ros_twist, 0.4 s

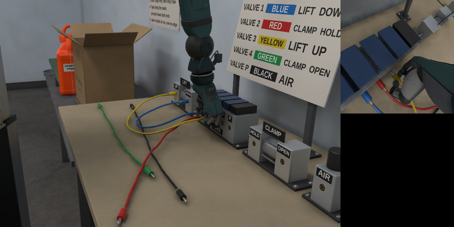R 468 263 46, -26 54 -80, 54 -61 -58, 1, tips 18 35 105, 19 57 106, 6 45 63. Base. Camera 444 -746 406, -7 95 -32, 100 8 1

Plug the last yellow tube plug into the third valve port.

twist: {linear: {x: 0.012, y: 0.007, z: 0.001}, angular: {x: 0.00, y: 0.00, z: 0.00}}
gripper: {position: 0.000}
thumb: {thumb_x: 0.000, thumb_y: 0.000, thumb_z: 0.000}
index: {index_x: 0.000, index_y: 0.000, index_z: 0.000}
middle: {middle_x: 0.000, middle_y: 0.000, middle_z: 0.000}
cmd_vel: {linear: {x: 0.000, y: 0.000}, angular: {z: 0.000}}
